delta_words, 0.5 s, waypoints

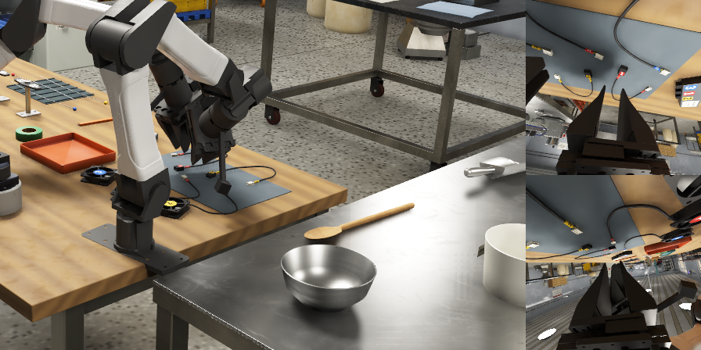R -82 617 1631, -39 60 69, -88 -3 -47, 21. L -129 620 1717, 37 89 27, -67 5 74, 25. Camera 682, 3 37 93, 100 -7 0

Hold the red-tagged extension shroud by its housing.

R down 2 away 1 tipleft 1 L right 5 down 5 near 5 tipaway 1 cw 2 tipleft 1
